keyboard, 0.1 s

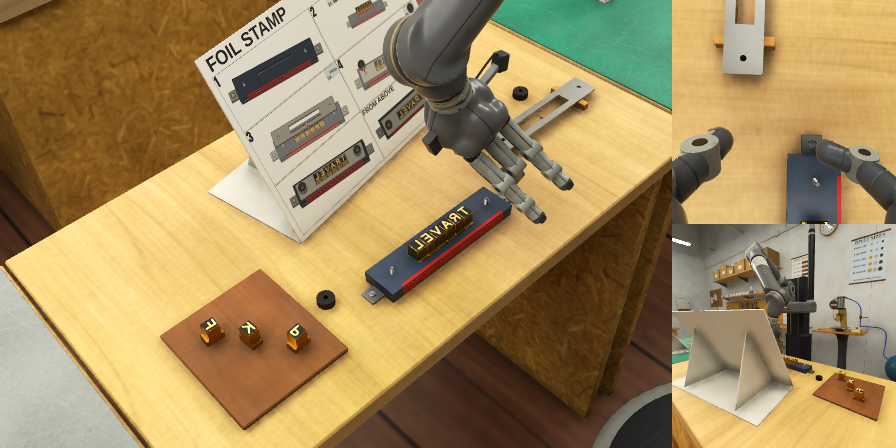R 168 824 900, 35 90 25, 64 -3 -77, 71, tips 0 -57 176, 30 122 159, 0 37 167, -30 125 157. Camera 882, -5 72 69, 100 7 0

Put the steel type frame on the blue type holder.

> d10 f1 w13 k1 j1 x11 thumb 0 3 -1 middle 0 -3 -5
